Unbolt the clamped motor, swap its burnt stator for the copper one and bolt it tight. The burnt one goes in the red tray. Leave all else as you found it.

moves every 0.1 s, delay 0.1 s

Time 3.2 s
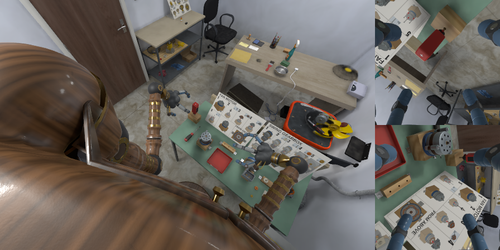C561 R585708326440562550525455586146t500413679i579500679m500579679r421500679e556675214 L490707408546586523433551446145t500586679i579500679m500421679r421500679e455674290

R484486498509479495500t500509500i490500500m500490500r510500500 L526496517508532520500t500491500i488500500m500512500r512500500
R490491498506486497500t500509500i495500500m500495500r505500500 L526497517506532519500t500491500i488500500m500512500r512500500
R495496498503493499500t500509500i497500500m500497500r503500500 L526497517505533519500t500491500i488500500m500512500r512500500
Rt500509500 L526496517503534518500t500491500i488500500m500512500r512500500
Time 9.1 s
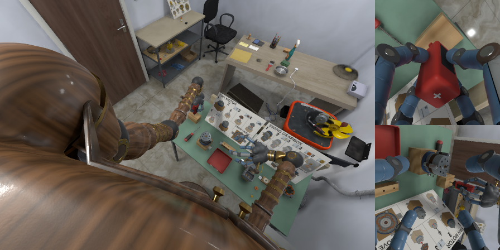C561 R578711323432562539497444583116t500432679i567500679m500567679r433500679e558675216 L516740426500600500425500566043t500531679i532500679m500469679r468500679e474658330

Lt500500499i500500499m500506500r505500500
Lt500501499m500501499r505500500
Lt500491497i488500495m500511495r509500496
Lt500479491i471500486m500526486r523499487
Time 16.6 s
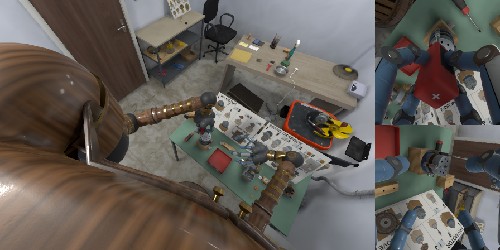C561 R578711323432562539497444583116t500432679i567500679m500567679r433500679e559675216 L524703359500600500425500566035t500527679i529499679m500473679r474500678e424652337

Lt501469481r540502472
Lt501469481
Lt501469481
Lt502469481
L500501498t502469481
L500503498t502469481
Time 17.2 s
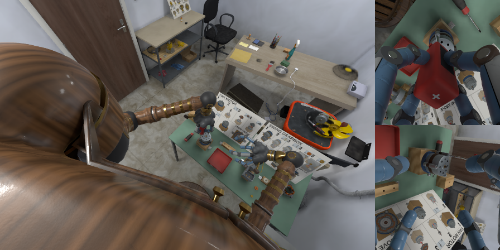C561 R578710323432562539497444583116t500432679i567500679m500567679r433500679e559675217 L524704359500600499425500566035t500527679i528499679m500473679r474500678e424651339

L500504499t502469481i456501470
Lt502469481
L500505499t502469481
Lt502469481
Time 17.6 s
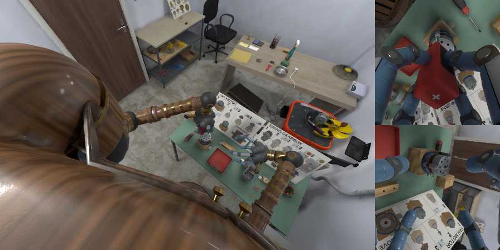C561 R578711324432562539497444583116t500432679i567500679m500567679r433500679e559675217 L525704359500600500425500566035t500527679i529499679m500473679r474500678e424651339

Lt502469481i456501471
Lt502469481r539502472
Lt502469481
Lt502469481
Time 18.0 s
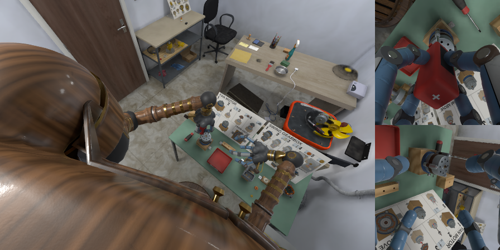C561 R578711324432562539497444583116t500432679i567500679m500567679r433500679e559675217 L525704359500600499425500566035t500527679i529499679m500473679r474500678e424651339

Lt502469481
L499505499i455501469m500544469r540500471
hold
hold
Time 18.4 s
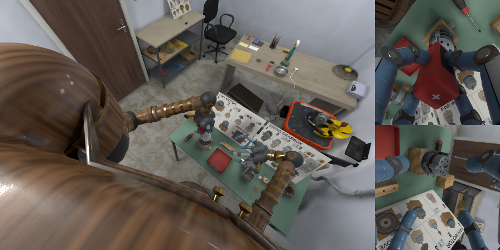C561 R578711324432562539497444583116t500432679i567500679m500567679r433500679e559675217 L525703360500600499425500566035t500527679i529499679m500473679r474499678e424651339

L500505498
hold
hold
hold
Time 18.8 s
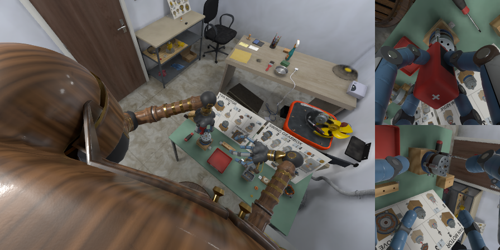C561 R578710324432562539497444583116t500432679i567500679m500567679r433500679e559675217 L525703359500600499425500566035t500527679i529499679m500473679r474499678e424651339

hold
hold
hold
hold
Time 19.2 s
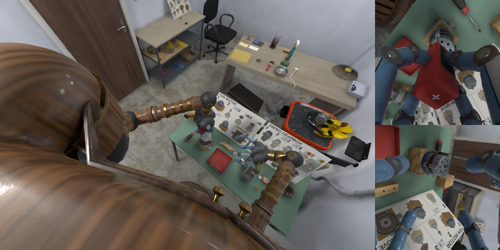C561 R578711324432562539497444583116t500432679i567500679m500567679r433500679e559675217 L525703359500600499425500566035t500527678i529499679m500473679r474499678e424650339

hold
L500506499
hold
L499506499
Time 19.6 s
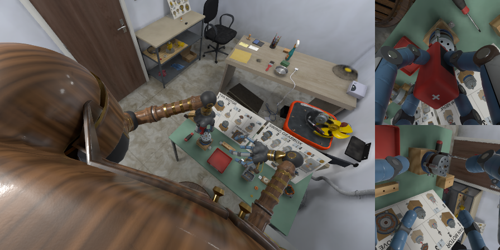C561 R578711324432562539497444583116t500432679i567500679m500567679r433500679e559675217 L525703359500600499425500566035t500527679i529499679m500473679r474499678e424650340

hold
hold
hold
L500499498e498493509
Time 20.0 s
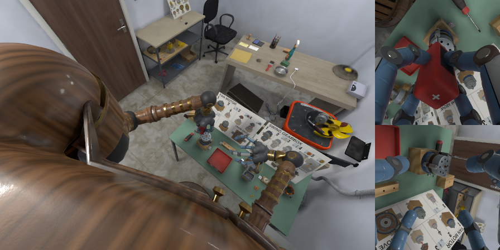C561 R578710324432562539497444583116t500432679i567500679m500567679r433500679e559675217 L525703359500600499425500566035t500527679i529499679m500473679r474499678e424650339

L500492499e497484520
L504488504e500478526
L509488510e507477528
L517492519e517482524
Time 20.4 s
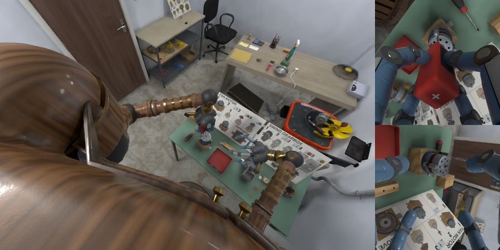C561 R578710323432562539497444583116t500432679i567500679m500567679r433500679e559675216 L527699361500600500425500566035t500527679i529499679m500473679r474499678e424642349

L523496525e525489520
L524498526e526491517
L521500522
L513503514
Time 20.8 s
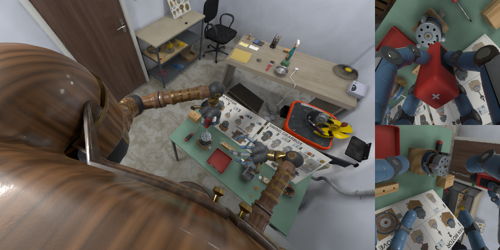C561 R578710323432562539497444583116t500432679i567500679m500567679r433500679e558675216 L536699372499600499425500566035t500527679i529499679m500473679r474499678e434638356

L505506506
L501504501
hold
L499499498
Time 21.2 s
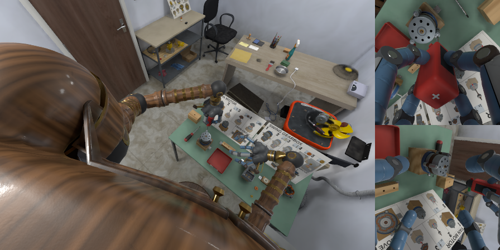C561 R578710323432562539497444583116t500432679i567500679m500567679r433500679e558675216 L538701374500600499425500566035t500527679i529499679m500473679r474499678e435638356

hold
hold
hold
L502500499500500501500
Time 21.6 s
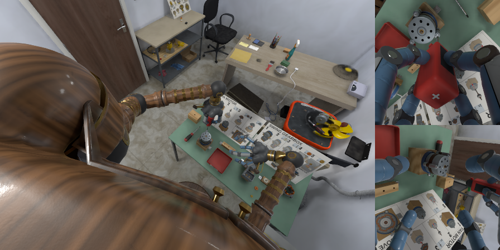C561 R578710323432562539497444583116t500432679i567500679m500567679r433500679e558675216 L538701374500600499425500566035t500527679i529499679m500473679r474499678e435638356

L502502499
L500503499
L499502499
L499501498
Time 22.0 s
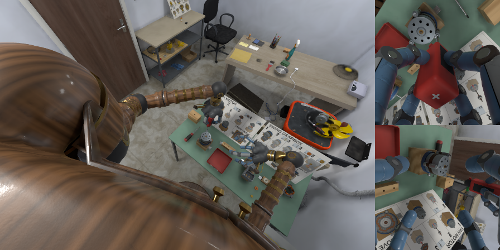C561 R578710323432562539497444583116t500432679i567500679m500567679r433500679e558675216 L538703374499600499425500566035t500527679i529499679m500473679r474499678e436638356

L500501498
hold
hold
hold
L500501499
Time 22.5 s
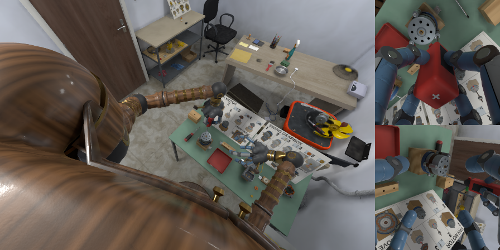C561 R578710323432562539497444583116t500432679i567500679m500567679r433500679e559675216 L538703374499600499425500566035t500527679i529499679m500473679r474499678e436639356

L500503499
L499504499
hold
L500505499
hold
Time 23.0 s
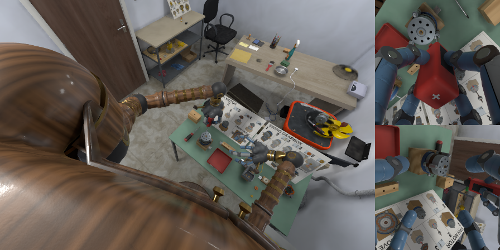C561 R578711324432562539497444583116t500432679i567500679m500567679r433500679e559675217 L538703375499600499425500566035t500527679i529499679m500473679r474499678e436639356

hold
hold
L499505498
hold
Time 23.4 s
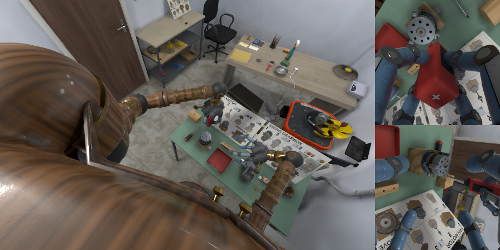C561 R578711324432562539497444583116t500432679i567500679m500567679r433500679e559675217 L538704375499600499425500566035t500527679i529499679m500473679r474499678e437639357

hold
hold
hold
hold
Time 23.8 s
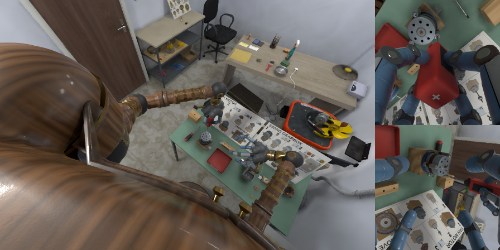C561 R578711324432562539497444583116t500432679i567500679m500567679r433500679e559675217 L538703375499600499425500566035t500527679i529499679m500473679r474499678e437639357

hold
hold
hold
hold
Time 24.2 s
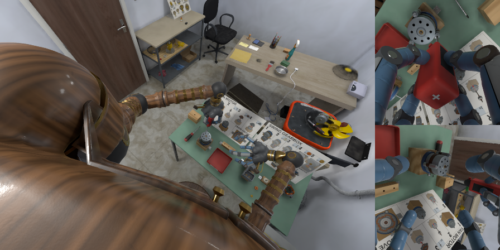C561 R578711324432562539497444583116t500432679i567500679m500567679r433500679e559675217 L538703375499600499425500566035t500527679i529499679m500473679r474499678e437639357

L500506499
L500505499
hold
hold
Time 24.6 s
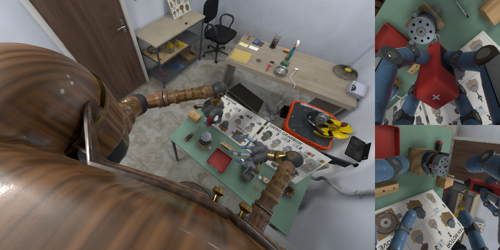C561 R578711324432562539497444583116t500432679i567500679m500567679r433500679e559675217 L538703375499600499425500566035t500527679i529499679m500473679r474499678e437638357

hold
hold
hold
L499505498
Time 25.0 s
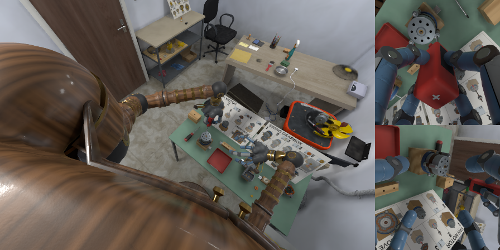C561 R578710324432562539497444583116t500432679i567500679m500567679r433500679e559675217 L538703375499600499425500566035t500527679i529499679m500473679r474499678e437638357

hold
hold
hold
L500499499
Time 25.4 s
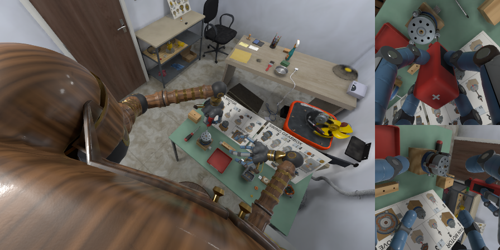C561 R578710324432562539497444583116t500432679i567500679m500567679r433500679e559675217 L538703375499600499425500566035t500527679i529499679m500473679r474499678e437638357

L500492498
L502488493
L504487485
L508492472
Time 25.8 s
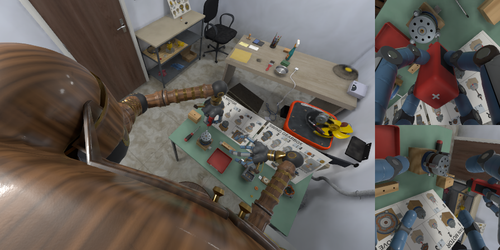C561 R578710323432562539497444583116t500432679i567500679m500567679r433500679e558675216 L539700373499600499425500566035t500527679i529499679m500473679r474499678e437638356

L511496463
L513498462
L511500469
L507504480
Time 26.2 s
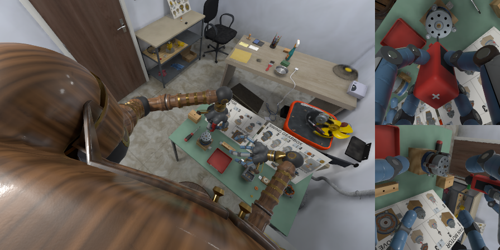C561 R578710323432562539497444583116t500432679i567500679m500567679r433500679e559675216 L543699360499600500425500566035t500527679i529499679m500473679r474499678e440641354

L503508490
L500505496
hold
hold
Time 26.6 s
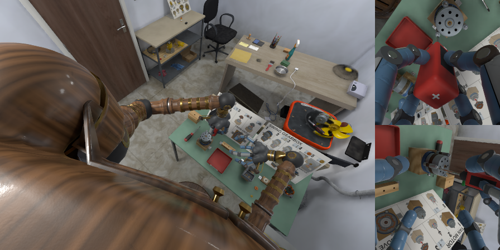C561 R578710323432562539497444583116t500432679i567500679m500567679r433500679e558675216 L545701355499600499425500566035t500527679i529499679m500473679r474499678e442644352

hold
L499501498
L499503499
L499504499
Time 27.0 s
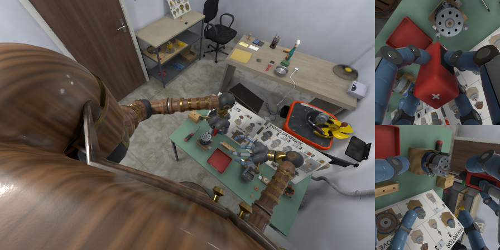C561 R578710323432562539497444583116t500432679i567500679m500567679r433500679e558675216 L545702355499600499425500566035t500527679i529499679m500473679r474499678e442644352

L499503499
L499502499
hold
hold
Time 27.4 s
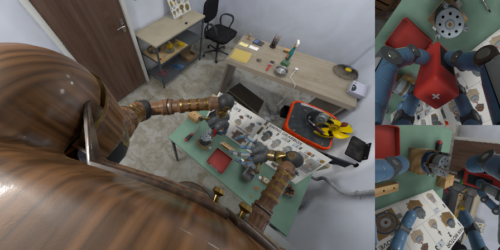C561 R578710323432562539497444583116t500432679i567500679m500567679r433500679e558675216 L544704355499600499425500566035t500527679i529499679m500473679r474499678e441644352

L500500499
L501500499500500501500
L501501499
L500503499
L499504498
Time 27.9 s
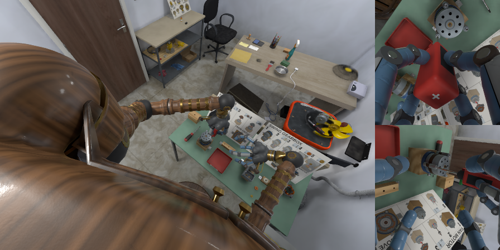C561 R578711323432562539497444583116t500432679i567500679m500567679r433500679e559675217 L545704355498600499425499566035t500527679i529499679m500473679r474499678e442644352

L499505498
hold
hold
L500506499
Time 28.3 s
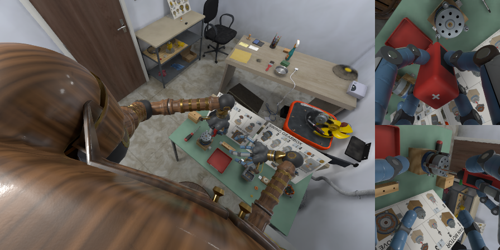C561 R578711324432562539497444583116t500432679i567500679m500567679r433500679e559675217 L545704355499600499425499566035t500527679i529499679m500473679r474499678e442644352

hold
hold
hold
hold
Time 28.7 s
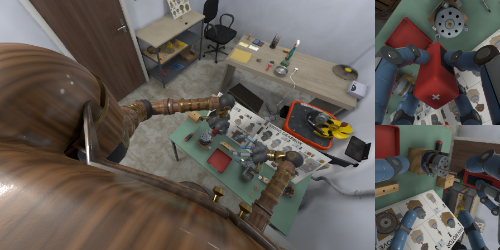C561 R578711324432562539497444583116t500432679i567500679m500567679r433500679e559675217 L545704355499600499425499566035t500527679i529499679m500473679r474499678e443644353

L499506499
hold
L499506498
hold
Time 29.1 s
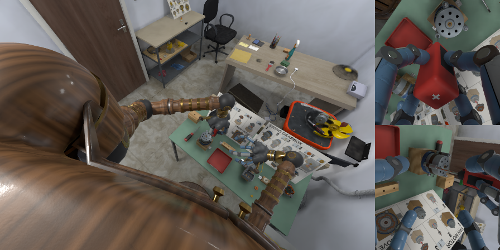C561 R578711324432562539497444583116t500432679i567500679m500567679r433500679e559675217 L545703356498600499425499566035t500527679i529499679m500473679r474499678e443644353

hold
L499506499
hold
hold
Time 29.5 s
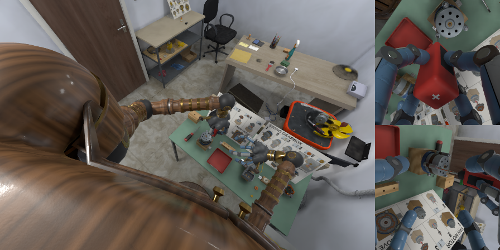C561 R578711324432562539497444583116t500432679i567500679m500567679r433500679e559675217 L545703356498600499425499566035t500527679i529499679m500473679r474499678e443644353

L499506498
hold
hold
hold
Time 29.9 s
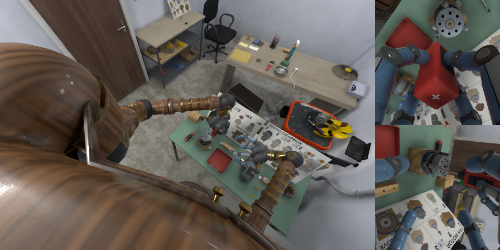C561 R578711324432562539497444583116t500432679i567500679m500567679r433500679e559675217 L545703355498600499425499566035t500527679i529499679m500473679r474499678e443644353

L499506499
hold
hold
hold
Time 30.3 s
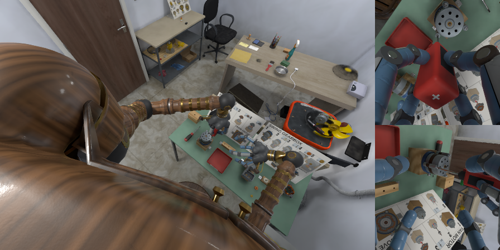C561 R578710324432562539497444583116t500432679i567500679m500567679r433500679e559675217 L545703356498600499425499566035t500527679i529499679m501473679r474499678e443644353

hold
hold
hold
hold
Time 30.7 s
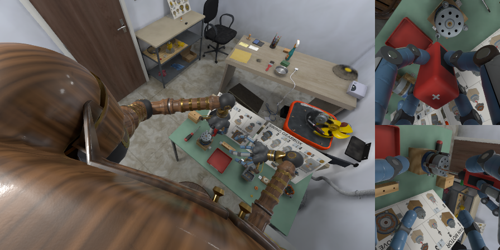C561 R578710324432562539497444583116t500432679i567500679m500567679r433500679e559675217 L545703356498600499425499566035t500527679i529499679m500473679r474499678e443644353

L498498498
L498491498500503500500
L498487499500516499500
R498499499 L499487499500531499500
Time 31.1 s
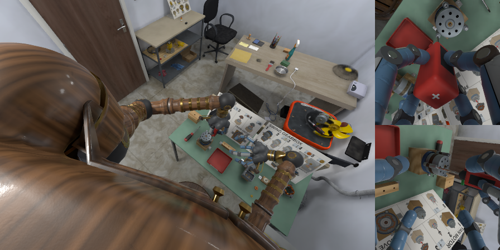C561 R578710324432562539497444583116t500432679i567500679m500567679r433500679e559675217 L545701355498600499426500568035t500527679i529499679m500473679r474499678e442643353

R492502501 L500490498500540500500
R485505505 L500491498500545500500
R476509510 L500492498500546500500
R469511514 L498492498500545499500
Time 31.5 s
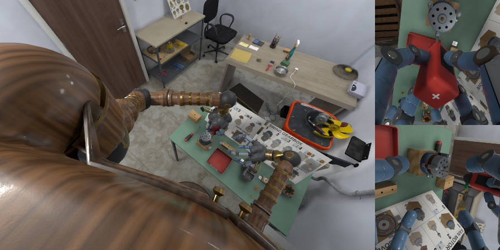C561 R575712325431562539497444583116t500432679i567500679m500567679r433500679e558675216 L545697355498600500474500597035t500527679i529499679m500473679r474499678e442632362

R468512515 L498493500499541499500
R470510514 L500494500499534500500
R475506511 L501495498500525500500
R481503509 L501496497500517500500
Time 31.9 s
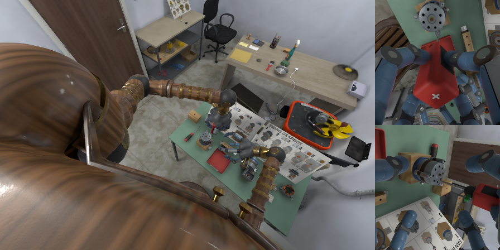C561 R562717332431562539497445583116t500432679i567500679m500567679r433500679e556675215 L545695355499600500535500594035t500527679i529499679m500473679r474499678e443621370

R486501506 L500497498500508500500
R489500504 L500498498
R491499503
R492499503
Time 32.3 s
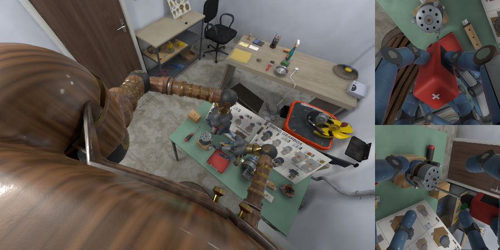C561 R555718335432562539497444583115t500432679i567500679m500567679r433500679e555675215 L545694354499600501550500587035t500527679i529499679m500473679r474499678e443618372

R494500502
R499500499
R505499495
R510499493m500501500
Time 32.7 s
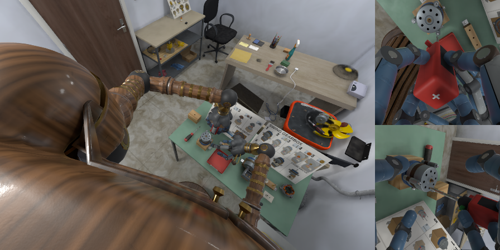C561 R553718336432562539497444583115t500432679i567500679m500567679r433500679e555675215 L545694354499600501549500587035t500527679i529499679m500473679r474499678e444618372

R515500490
R518500489
R515500490
R511499493
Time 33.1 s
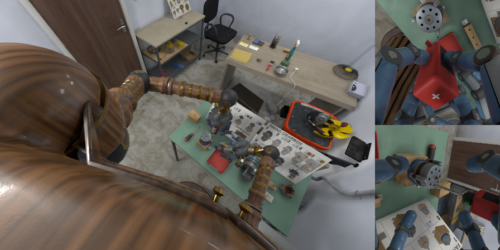C561 R559718333432561539497444583116t500432679i567500679m500568679r433500679e555675214 L545694354499600501549500587035t500527679i529499679m500473679r474499678e443618372

hold
R501500498
L499498499
hold
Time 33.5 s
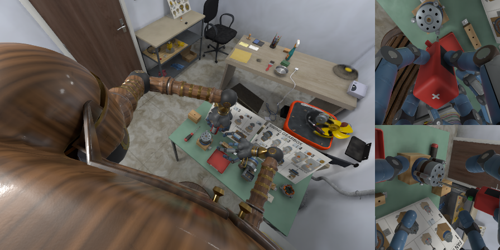C561 R561718331432561539497444583116t500432679i567500679m500568679r433500679e555675214 L545694354499600501549500587035t500527679i529499679m500473679r474499678e443618372

R501499498 L499498500
R506497496 L497498507500495500500
R512494493 L494498516500490500500
R519491490 L489499526500483500500
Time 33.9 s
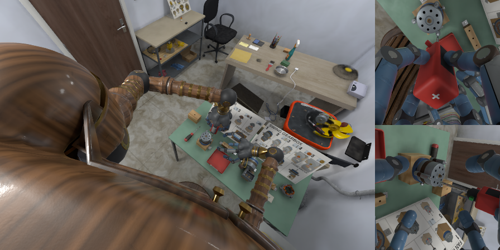C561 R563717331432562539497444583116t500432679i567500679m500568679r433500679e555675214 L544694356499600501547500588035t500527679i529499679m500473679r474499678e442618372

R524489487 L485499536500478500500
R526488487 L482498542501474500500
R524489488 L481498546501471500500
R518492490 L481498546501470500500
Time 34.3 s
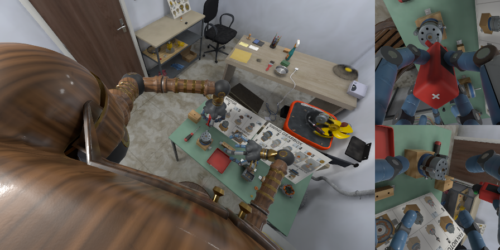C561 R572713326432562539497444583116t500432679i567500679m500568679r433500679e557675215 L538694371499600500517500599035t500527679i529499679m500473679r474499678e435620370

R512495493 L481498547501471500500
R506497496 L480498547501471500500e493500498
L480498548500471500500e496498500
L480498547501471500500e500499501
